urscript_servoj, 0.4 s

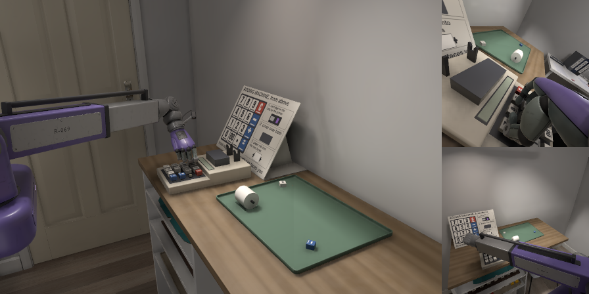R joints -35 83 214 -33 -100 130, 655 283 53, 14 0 -99, -5 -100 -1, 5, tips 18 29 104, 18 65 105, 7 33 74, -8 29 67, -18 31 59. Torso joints 695. Base. Camera 235 -856 558, 40 85 -34, 90 -44 -4
servoj([-0.6071, 1.4500, 0.214, -0.5822, -1.7454, 2.2605])
rq_move(242)
set_thumb([0.018, 0.029, 0.104])
set_index([0.018, 0.065, 0.105])
set_middle([0.007, 0.033, 0.074])
set_ring([-0.008, 0.029, 0.067])
set_little([-0.018, 0.031, 0.059])
set_torso([0.695])
set_base([0.000, 0.000, 0.0000])

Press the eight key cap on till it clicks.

servoj([-0.5958, 1.4658, 0.205, -0.4766, -1.6665, 2.2593])
rq_move(217)
set_thumb([0.018, 0.024, 0.105])
set_index([0.017, 0.070, 0.105])
set_middle([0.006, 0.036, 0.085])
set_ring([-0.009, 0.031, 0.076])
set_little([-0.018, 0.031, 0.069])
